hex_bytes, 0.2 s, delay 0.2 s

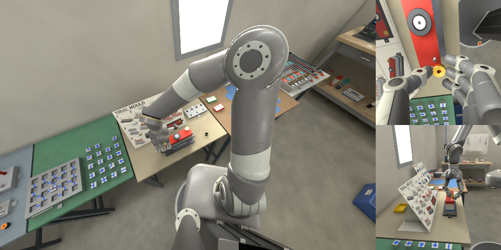R -148 697 296, 0 100 0, 30 0 -95, 25, tips 0 -24 176, 30 21 178, 0 24 179, -30 21 178. Base. Camera 859, 0 85 52, 100 0 0

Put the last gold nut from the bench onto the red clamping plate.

8307E284380F80E683F158008497E58007D37ED8007D17F88007CA7F4800800800
